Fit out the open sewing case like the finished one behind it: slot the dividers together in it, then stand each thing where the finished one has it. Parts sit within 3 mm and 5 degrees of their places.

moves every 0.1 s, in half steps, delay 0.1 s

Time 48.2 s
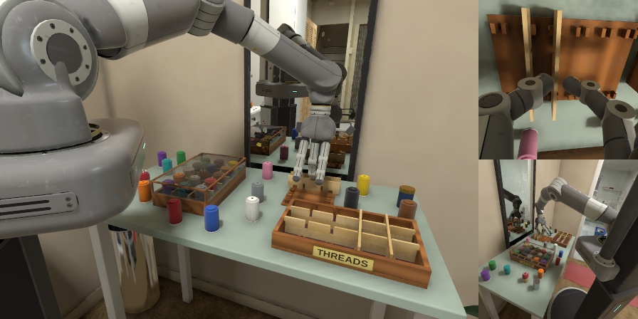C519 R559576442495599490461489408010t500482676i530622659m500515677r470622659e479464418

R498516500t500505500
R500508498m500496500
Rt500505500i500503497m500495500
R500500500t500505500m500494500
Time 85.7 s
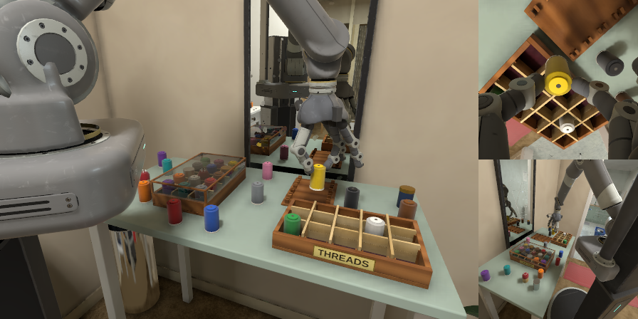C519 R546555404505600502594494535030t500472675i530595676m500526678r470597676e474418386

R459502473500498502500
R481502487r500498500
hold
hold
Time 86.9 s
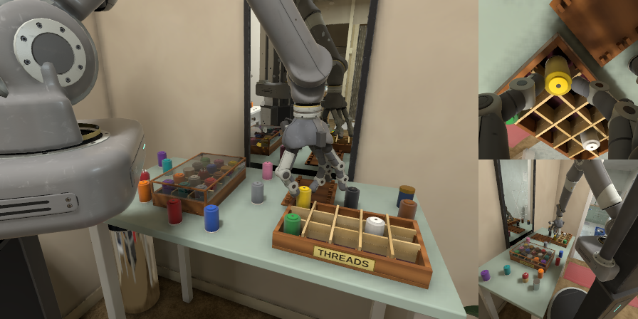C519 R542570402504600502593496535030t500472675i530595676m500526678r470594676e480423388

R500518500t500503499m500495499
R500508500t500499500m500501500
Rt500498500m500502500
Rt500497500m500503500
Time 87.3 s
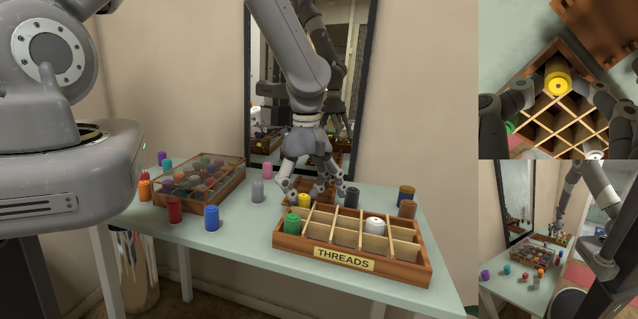C519 R542572402504600502593495535035t500470676i530595676m500528678r470594676e481424389

Rt500496500m500504500
Rt500494500i500514493m500505500r500514493
Rt500496500i500517491r500517491
Ri500521488r500521488
R499480504i500517488r500515490
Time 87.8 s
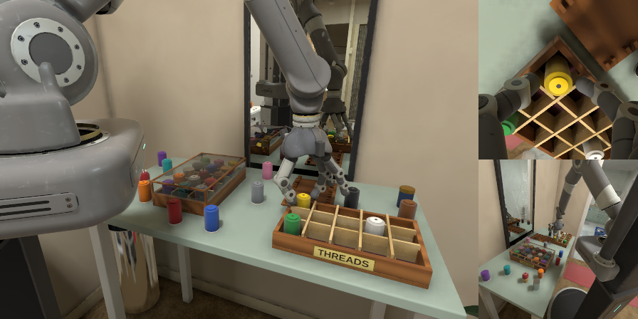C519 R542572402504600502593495535044t500465676i530611668m500533678r470610668e481424389

R498452510i500513490r500512491
R492440533500502500500r500509493
R485448562498504500500r500507495
R481470586498506500500i500505496e454508538
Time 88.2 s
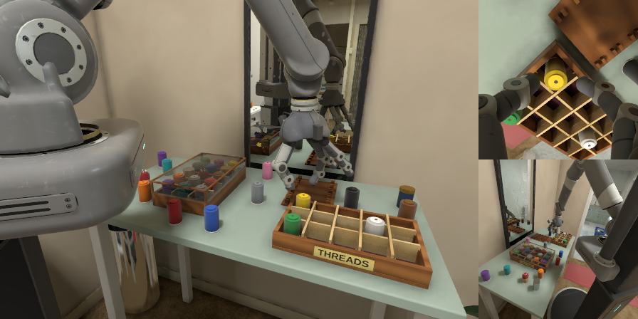C519 R540561409505600502594495534045t500465676i530620661m500533678r470623658e473420388

R478492596500508500500i500505496
R476504597500508502500
R478506598500506500500r500501499
R476506599500506500500
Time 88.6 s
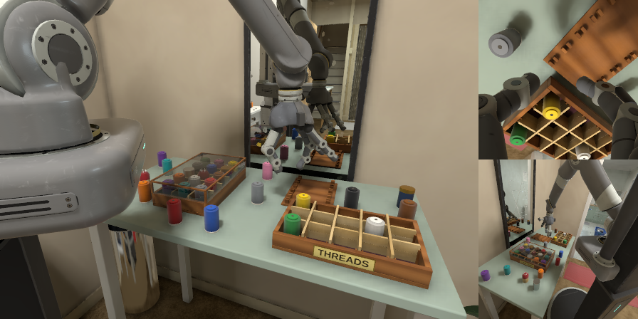C519 R536561430504600501596496528045t500465676i530623658m500533678r470623658e466425399

R476504599500508500500r500502498
R478504598500508500500
R477506595502506500500e477540542
R477506593502506500500
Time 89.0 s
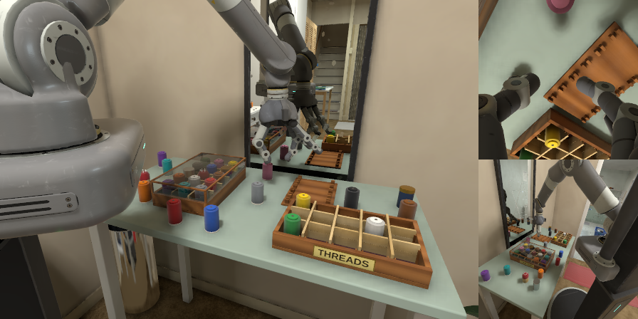C519 R530562452504600500597496523045t500465676i530623658m500533678r470623659e461434408

R478504591502506499500
R484504572502506499500r500503497
R489502551
R493500527
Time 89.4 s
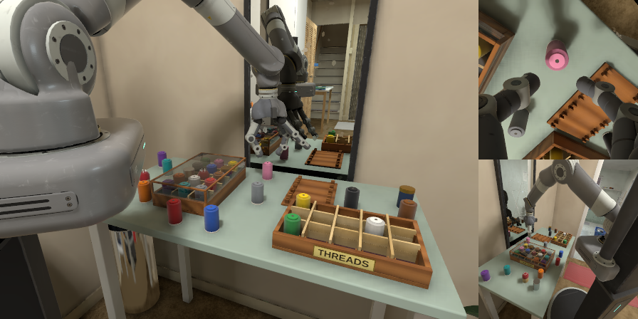C519 R526563468504600500598496519045t500465676i530623658m500533678r470623659e459442414

R498500510
hold
hold
hold
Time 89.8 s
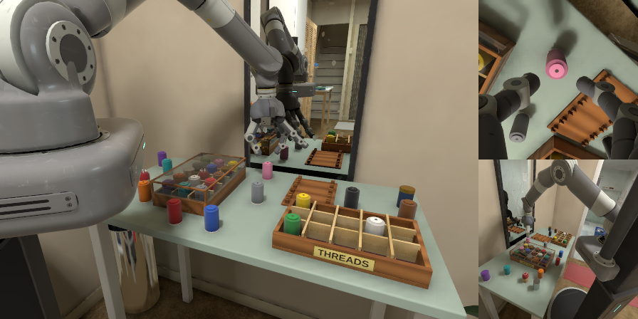C519 R526563470504600501598496519045t500465676i530623658m500533678r470622659e459442415

hold
R500524498
R501548496
R499552498
R498540500t500504500m500496500r500502498
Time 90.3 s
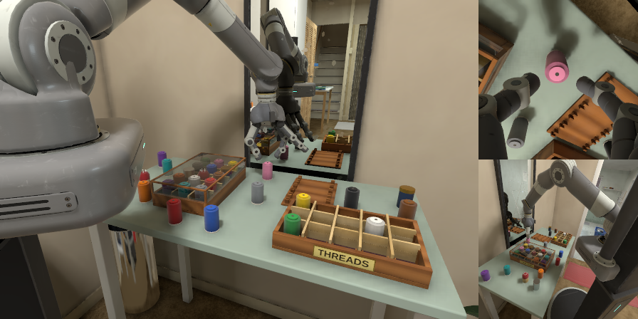C519 R526570469504600501598496519045t500465676i530623658m500533678r470622659e460446417

R500522498t500505500m500495500
R502510499m500495500
Rt500505500m500495500
Rt500501500m500499500
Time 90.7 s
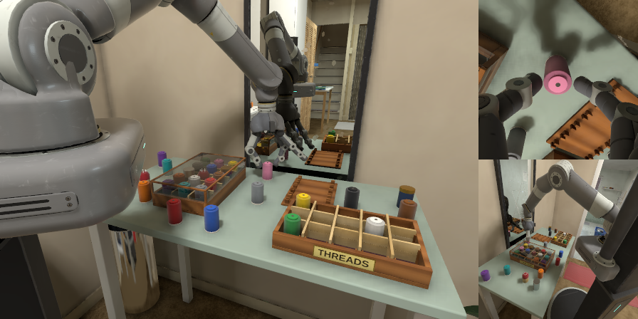C519 R526574469504600501598496519036t500469676i530623658m500529678r470621660e461448417

Rt500506498i500500499m500490497r500502498
Rt500515495i500497503m500477491r500499501
R500494500t500521493i500493506m500468487r500495504
R499468498t500520493i500492506m500471488r500492506
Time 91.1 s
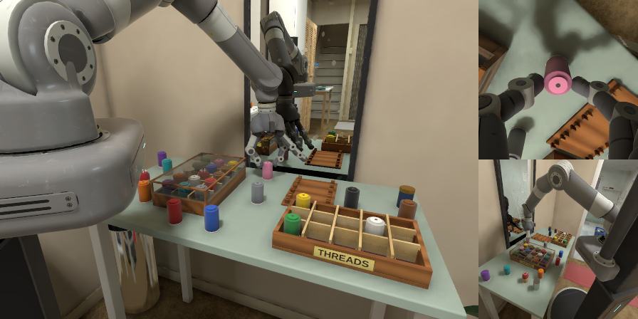C519 R526574469504600501598495519030t500472675i530619662m500525677r470619662e461448417

R500438492i500491506m500472489r500491506
R505418472t500518494i500493505m500473490r500492506e484450473
R508416450i500492505m500474490r500492505
R510436426498496501500t500517495i500492505r500492505
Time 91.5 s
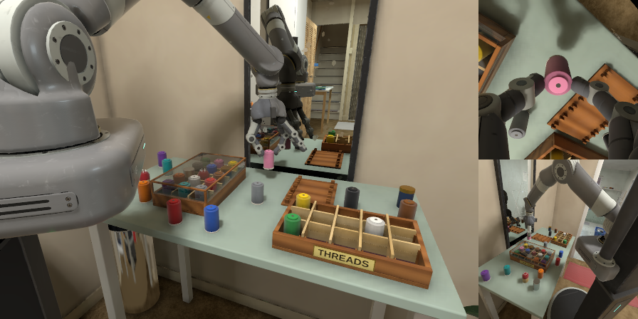C519 R527558464505600502598495519030t500472675i530610669m500525677r470610669e457436411

R510462408498492501500i500492505m500475491r500496503
R515484397500492500500t500516495i500494504r500495503
R514498394500494500500i500495503m500476492
R514502392498494501500t500515495i500498501m500477492r500502499
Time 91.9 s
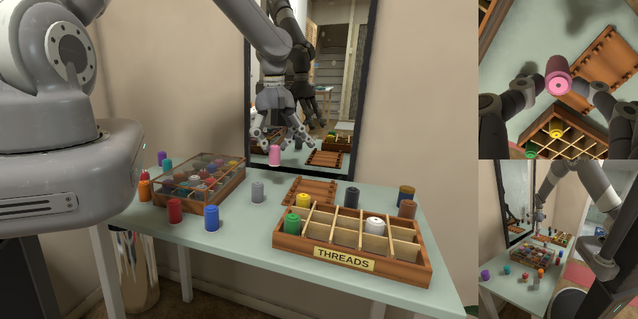C519 R530553442505600502597495524030t500472675i530602674m500526677r470601675e459424400

R514504394498492501500
R514504394498494500500t500514495m500478492e514470460
R514504394498494500500t500513496i500499500m500479493e514474460
R514502394500494500500e521476458
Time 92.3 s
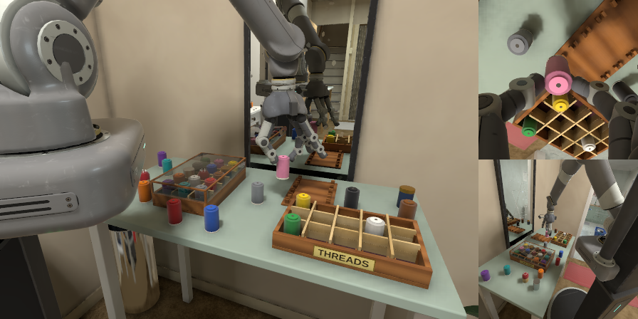C519 R533554416504600502595495530030t500472675i530600674m500526677r470606672e463417390

R516502395500494500500i500498501m500480493
R515504397498494500500i500497501
R513504404498494500500
R510502426
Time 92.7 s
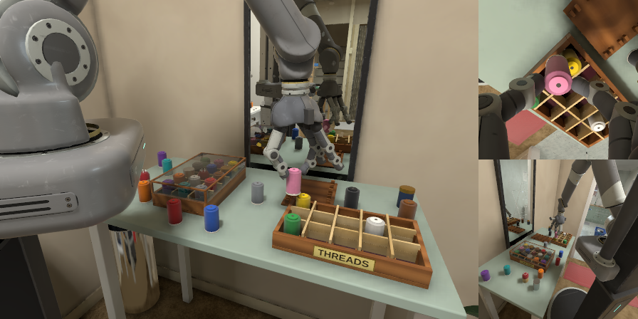C519 R536555394505600502594495534030t500472675i530597676m500526677r470606672e468412380

R507502448500498502500i500498501
R502500476
R501500494498498500500
R500500500
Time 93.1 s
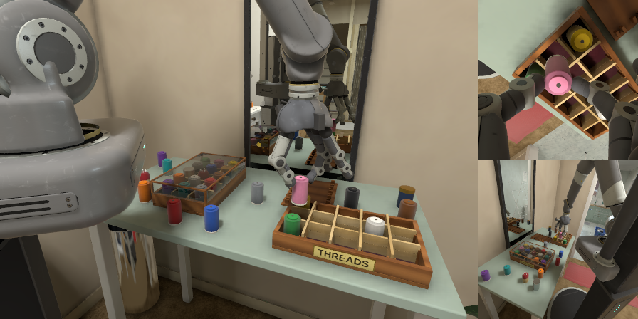C519 R537555389504600502593495535030t500472675i530595676m500526677r470606672e470411376

hold
R500504500
R498522500
R498544500500502502500
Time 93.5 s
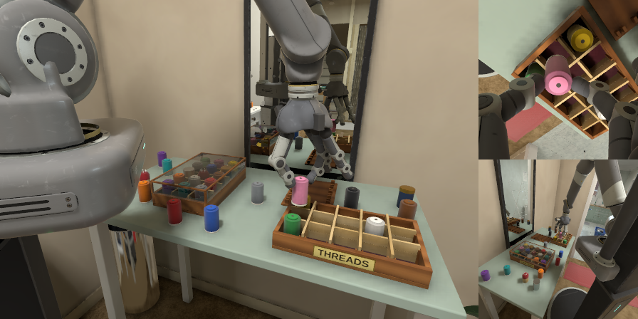C519 R536558389504600501593496535030t500472675i530595676m500526677r470606672e471412378

R500558498
R500562498
R500552500
R500536500t500509497m500485495r500501499
